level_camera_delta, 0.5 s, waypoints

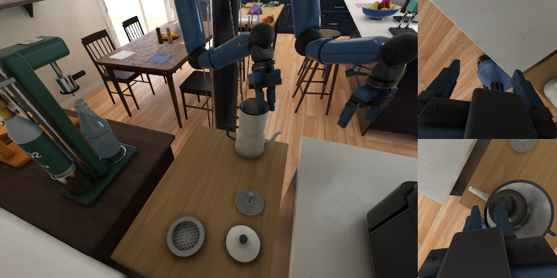R 171 392 532, 10 90 -43, -95 -4 -30, 27. L 462 425 486, 0 100 0, -97 0 -22, 94. Base. Camera 582, -5 70 71, 100 7 0

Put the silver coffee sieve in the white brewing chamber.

R496448493501499500515 L500500500 B500500500
